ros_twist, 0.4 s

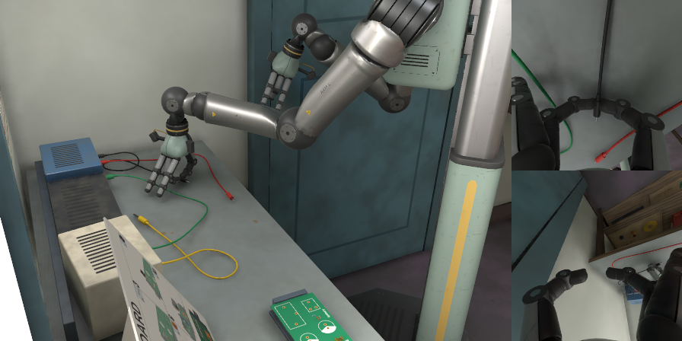R 481 -151 178, 40 8 -91, -32 95 -6, 24, tips 0 -22 129, 23 103 129, 0 20 131, -23 102 129. L 630 166 10, 1 3 -100, -24 -97 -3, 3, tips 0 12 127, 23 -99 132, 0 -8 130, -23 -102 130. Base. Camera -38 1271 691, 33 -83 -45, -93 -37 0

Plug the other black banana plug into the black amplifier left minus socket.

right_twist: {linear: {x: 0.000, y: 0.000, z: 0.000}, angular: {x: 0.00, y: 0.00, z: 0.00}}
right_gripper: {position: 0.024}
right_thumb: {thumb_x: 0.000, thumb_y: 0.000, thumb_z: 0.000}
right_index: {index_x: 0.000, index_y: 0.000, index_z: 0.000}
right_middle: {middle_x: 0.000, middle_y: 0.000, middle_z: 0.000}
right_ring: {ring_x: 0.000, ring_y: 0.000, ring_z: 0.000}
left_twist: {linear: {x: 0.009, y: 0.021, z: 0.084}, angular: {x: 0.01, y: -0.28, z: -0.54}}
left_gripper: {position: 0.000}
left_thumb: {thumb_x: 0.000, thumb_y: 0.000, thumb_z: 0.000}
left_index: {index_x: 0.000, index_y: 0.000, index_z: 0.000}
left_middle: {middle_x: 0.000, middle_y: 0.000, middle_z: 0.000}
left_ring: {ring_x: 0.000, ring_y: 0.000, ring_z: 0.000}
cmd_vel: {linear: {x: 0.000, y: 0.000}, angular: {z: 0.000}}
